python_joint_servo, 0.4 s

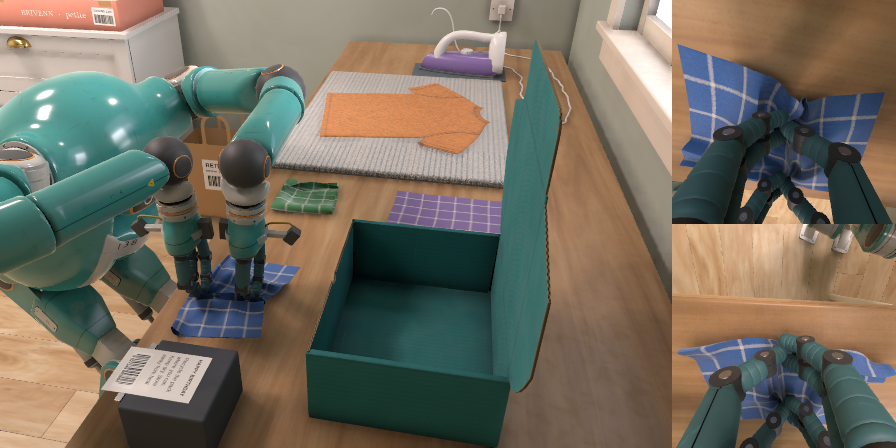R joints 124 83 -69 132 105 -88 -30, 415 -176 780, 3 5 -100, -33 94 3, 0, tips 0 -5 145, 12 3 147, -12 4 147. L joints 143 19 -87 65 -68 89 5, 497 -146 779, -7 1 -100, 32 -95 -3, 0, tips 0 6 145, 12 -3 146, -12 -4 147. Torso joints 228. Base. Camera 953 -783 1382, -36 77 -53, 91 42 0
right.servo_j([2.165, 1.443, -1.198, 2.310, 1.828, -1.543, -0.530])
right.gripper.move(0.000)
right.move_thumb(0.000, -0.005, 0.145)
right.move_index(0.012, 0.003, 0.147)
right.move_middle(-0.012, 0.004, 0.147)
left.servo_j([2.503, 0.324, -1.511, 1.134, -1.187, 1.547, 0.080])
left.gripper.move(0.000)
left.move_thumb(0.000, 0.006, 0.145)
left.move_index(0.012, -0.003, 0.146)
left.move_middle(-0.012, -0.004, 0.147)
torso.move(0.228)
base.move(0.000, 0.000, 0.000)

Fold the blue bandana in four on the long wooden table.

right.servo_j([2.235, 1.433, -1.166, 2.280, 1.895, -1.617, -0.524])
right.move_thumb(0.000, 0.024, 0.126)
right.move_index(0.012, -0.022, 0.132)
right.move_middle(-0.012, -0.020, 0.133)
left.servo_j([2.557, 0.343, -1.506, 1.122, -1.142, 1.572, 0.066])
left.move_thumb(0.000, -0.023, 0.126)
left.move_index(0.012, 0.018, 0.134)
left.move_middle(-0.012, 0.021, 0.132)
